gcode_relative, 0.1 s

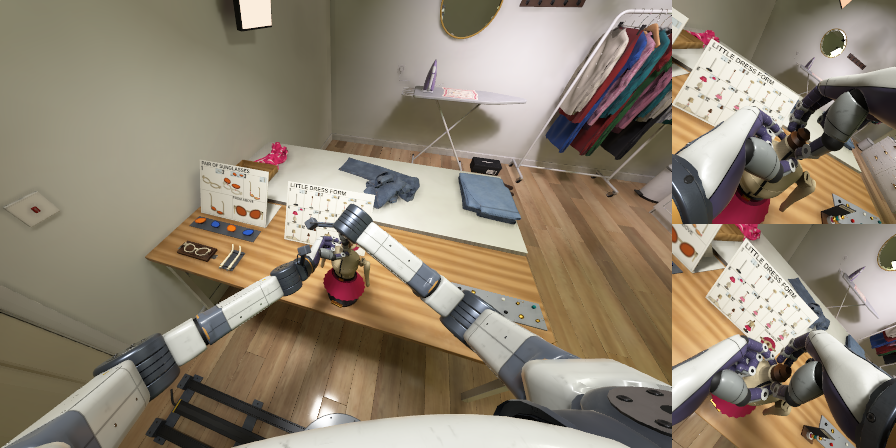R 584 -108 332, 0 -1 -100, 98 -21 0, 30, tips 15 24 124, 24 69 125, 6 69 126, -10 41 64, -21 40 56. L 583 -100 302, 8 -94 -34, -100 -9 0, 19, tips 16 -24 124, 15 -70 125, 6 -45 63, -10 -43 56, -22 -42 51. Base. Head -8 46. Camera 130 -10 894, 69 -10 -72, -14 -99 0

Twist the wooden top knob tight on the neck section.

T1 G91 G1 X0.0 Y0.0 Z0.0 A0.0 B0.0 C10.8 S30.1
T2 G91 G1 X0.0 Y0.0 Z0.0 A0.0 B0.0 C0.0 S3.4
